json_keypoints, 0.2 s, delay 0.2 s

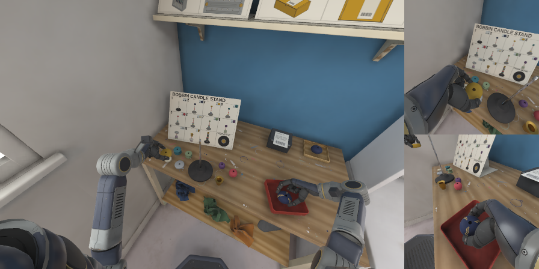R 428 -332 37, -31 57 -76, 88 48 0, 46, tips 14 13 124, 23 75 125, 7 73 125, -10 43 56, -22 42 51. L 502 207 195, 31 -57 -77, -88 -48 0, 27, tips 15 -18 125, 15 -75 125, 6 -45 63, -10 -43 56, -22 -41 51. Base. Camera 114 7 705, 71 7 -70, 10 -100 0
{"right": {"points": [465.3, -400.3, 128.6, 399.2, -348.1, 36.9, 457.5, -316.5, 36.9], "thumb": [13.6, 12.8, 123.9], "index": [23.2, 74.8, 125.4], "middle": [6.6, 73.4, 125.1], "ring": [-10.1, 43.2, 56.1], "little": [-21.8, 41.8, 50.5]}, "left": {"points": [465.6, 275.3, 287.2, 481.9, 196.2, 195.4, 523.0, 218.6, 195.3], "thumb": [14.7, -18.0, 124.5], "index": [14.8, -75.0, 125.3], "middle": [6.3, -44.8, 62.9], "ring": [-10.1, -43.1, 56.0], "little": [-21.8, -41.3, 51.1]}, "base": [0.0, 0.0, 0.000]}

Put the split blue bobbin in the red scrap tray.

{"right": {"points": [464.7, -400.6, 113.7, 405.4, -345.0, 21.8, 450.8, -320.5, 21.8], "thumb": [13.9, 25.3, 122.4], "index": [21.9, 68.4, 124.4], "middle": [6.8, 65.8, 123.1], "ring": [-10.3, 43.4, 56.0], "little": [-21.3, 41.3, 50.7]}, "left": {"points": [465.4, 275.5, 287.4, 488.4, 200.0, 195.7, 516.1, 215.1, 195.6], "thumb": [16.2, -29.5, 122.7], "index": [16.0, -63.3, 123.3], "middle": [6.3, -44.9, 62.9], "ring": [-10.4, -42.5, 56.1], "little": [-21.2, -40.9, 51.4]}, "base": [0.1, 0.0, 0.000]}
